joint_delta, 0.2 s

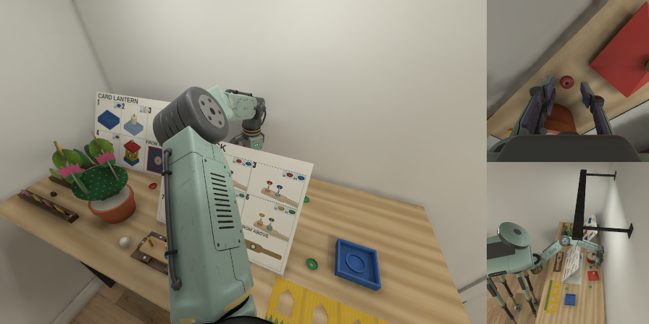R joints -20 122 137 68 -141 -69 41, 860 -27 42, 0 0 -100, -90 -44 0, 45. Torso joints 603. Base. Camera 242 1 544, 78 0 -62, 0 -100 0

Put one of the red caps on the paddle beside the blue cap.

R497495499505505507498500 B500500500
